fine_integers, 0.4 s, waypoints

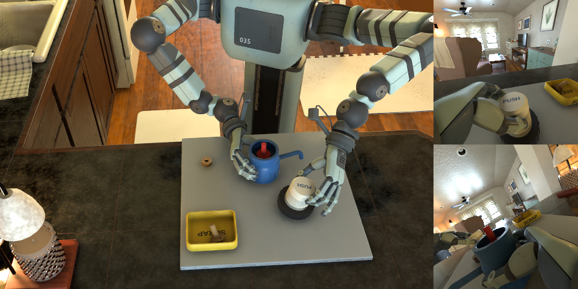R 498 174 966, 22 96 -16, 98 -22 2, 73, tips 12 -4 105, 17 83 105, 3 81 107, -11 81 103. L 571 296 990, 41 -58 -70, -82 -57 0, 48, tips 21 -9 105, 18 -72 105, 3 -68 106, -12 -102 97. Base. Camera 1273 393 1799, -66 -29 -69, -38 93 -3
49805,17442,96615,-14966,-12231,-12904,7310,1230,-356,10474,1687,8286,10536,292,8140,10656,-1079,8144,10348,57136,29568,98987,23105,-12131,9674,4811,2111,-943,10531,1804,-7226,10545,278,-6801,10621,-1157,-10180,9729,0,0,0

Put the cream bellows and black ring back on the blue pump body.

49757,17432,96652,-14960,-12248,-12897,5806,1163,2452,10582,1488,6792,10723,487,6756,10568,-987,7525,10416,56437,28517,108104,23301,-11891,9706,3339,2054,-3884,9870,1781,-5659,10417,406,-5591,10355,-1156,-10122,9795,7,-5,0
